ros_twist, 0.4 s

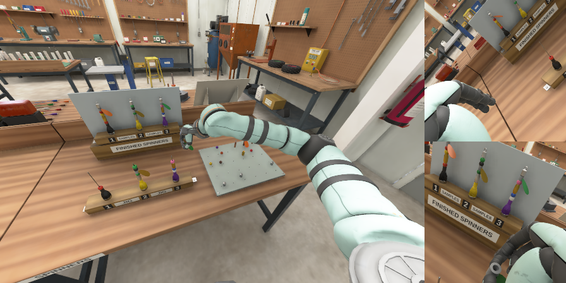R 564 -78 195, 3 41 -91, 100 3 5, 2, tips 14 26 90, 16 46 92, 5 37 55. L 308 401 318, 0 0 -100, -100 0 0, 81, tips 13 10 103, 18 -89 104, 3 -90 105. Base. Head -20 32. Camera 154 -30 549, 71 -29 -63, -34 -94 5

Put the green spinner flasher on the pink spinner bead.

right_twist: {linear: {x: -0.040, y: 0.104, z: -0.025}, angular: {x: -0.01, y: -0.01, z: 0.44}}
right_gripper: {position: 0.000}
right_thumb: {thumb_x: 0.000, thumb_y: 0.000, thumb_z: 0.000}
right_index: {index_x: 0.000, index_y: 0.000, index_z: 0.000}
right_middle: {middle_x: 0.000, middle_y: 0.000, middle_z: 0.000}
left_twist: {linear: {x: 0.000, y: 0.001, z: 0.000}, angular: {x: 0.00, y: 0.00, z: 0.00}}
left_gripper: {position: 0.081}
left_thumb: {thumb_x: 0.000, thumb_y: 0.000, thumb_z: 0.000}
left_index: {index_x: 0.000, index_y: 0.000, index_z: 0.000}
left_middle: {middle_x: 0.000, middle_y: 0.000, middle_z: 0.000}
cmd_vel: {linear: {x: 0.000, y: 0.000}, angular: {z: 0.000}}
head: {pan: 0.00, tilt: 0.00}
